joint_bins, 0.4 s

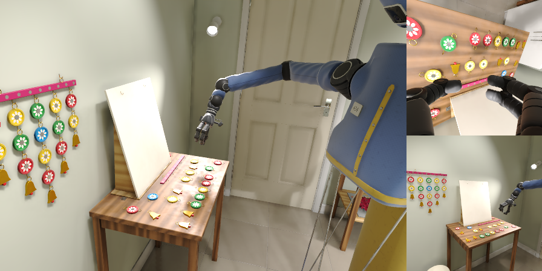R joints 33 87 -46 105 -50 14 38, 656 -573 158, 33 45 -83, 24 81 53, 47, tips 0 -35 159, 15 34 160, -15 34 160. Torso joints 766. Base. Camera 771 805 720, -9 -93 -35, -100 7 6

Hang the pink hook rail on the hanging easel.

182 116 70 121 127 117 113 79 128 128 128 128 128 128 128 128 128 128 128 128 128
